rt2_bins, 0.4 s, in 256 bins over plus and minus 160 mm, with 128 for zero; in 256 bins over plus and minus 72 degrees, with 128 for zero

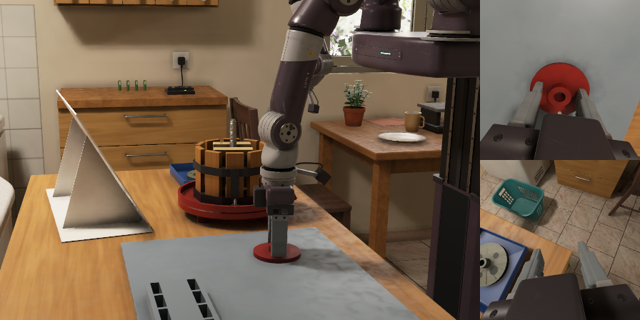R 248 -457 163, 40 -56 -73, -82 -58 0, 54. L 450 266 31, 0 0 -100, -18 -98 0, 52. Base. Camera 782 1371 465, -22 -95 -23, -97 23 1

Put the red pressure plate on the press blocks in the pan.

0 128 128 128 128 128 128 107 128 128 128 128 128 128 222 128 128 128
